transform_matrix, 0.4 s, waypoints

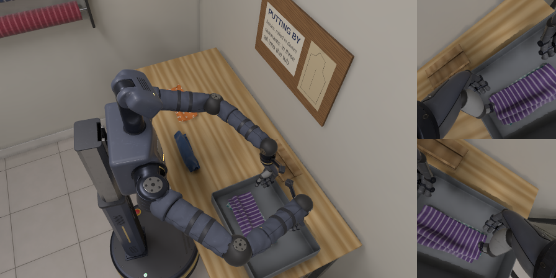R 551 -314 123, -57 7 -82, 82 10 -56, 30, tips 15 24 125, 21 69 126, 4 69 125, -13 69 122, -28 71 109. L 531 -132 125, -54 -21 -82, -82 -10 56, 30, tips 15 -24 124, 21 -69 125, 4 -70 125, -13 -69 122, -27 -71 110. Base. Camera 109 -787 1414, 16 59 -79, 97 -25 1
right matrix: -0.038 0.822 -0.568 0.551 0.993 0.095 0.071 -0.314 0.112 -0.561 -0.820 0.123; gripper: 0.030; thumb: 0.015 0.024 0.125; index: 0.021 0.069 0.126; middle: 0.004 0.069 0.125; ring: -0.013 0.069 0.122; little: -0.028 0.071 0.109
left matrix: 0.194 -0.821 -0.536 0.531 -0.974 -0.095 -0.206 -0.132 0.118 0.562 -0.819 0.125; gripper: 0.030; thumb: 0.015 -0.024 0.124; index: 0.021 -0.069 0.125; middle: 0.004 -0.070 0.125; ring: -0.013 -0.069 0.122; little: -0.027 -0.071 0.110
base: 0.000 0.000 0.000

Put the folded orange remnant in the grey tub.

right matrix: -0.038 0.822 -0.568 0.551 0.993 0.095 0.072 -0.315 0.113 -0.562 -0.820 0.123; thumb: 0.015 0.024 0.124; middle: 0.004 0.070 0.125; ring: -0.012 0.069 0.121; little: -0.028 0.072 0.109
left matrix: 0.193 -0.821 -0.537 0.531 -0.974 -0.095 -0.206 -0.131 0.118 0.562 -0.818 0.125; gripper: 0.031; little: -0.027 -0.072 0.110
base: 0.000 0.000 0.022
